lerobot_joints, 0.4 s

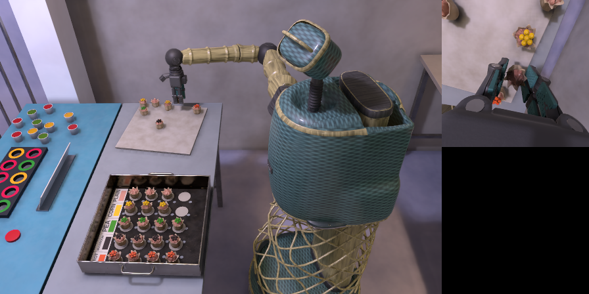R joints 116 102 71 110 87 98 -153, 488 -708 86, 1 1 -100, -31 -95 -1, 37. Torso joints 546. Base. Camera 530 1080 1261, -10 -75 -65, -98 18 -5
{"j1.pos": 116.5, "j2.pos": 101.8, "j3.pos": 71.2, "j4.pos": 110.0, "j5.pos": 87.3, "j6.pos": 97.9, "j7.pos": -153.1, "grip.pos": 33, "t1.pos": 546.2, "forward.pos": 0.0, "left.pos": 0.0, "turn_left.pos": 0.0}

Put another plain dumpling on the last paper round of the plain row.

{"j1.pos": 118.6, "j2.pos": 99.0, "j3.pos": 72.8, "j4.pos": 116.6, "j5.pos": 90.5, "j6.pos": 101.4, "j7.pos": -143.7, "grip.pos": 33, "t1.pos": 546.2, "forward.pos": -0.1, "left.pos": 0.0, "turn_left.pos": 0.0}
